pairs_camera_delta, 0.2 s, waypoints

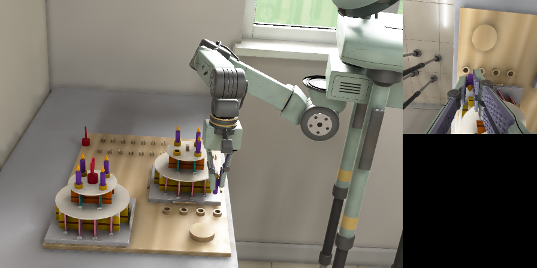R 38 110 1303, -8 90 43, -99 -3 -12, 10. Camera 1570, 7 -90 -43

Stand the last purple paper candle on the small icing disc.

position x=-25 y=-43 z=+13 rotation rx=+0.2 ry=+0.1 rz=+0.0 grip=-1
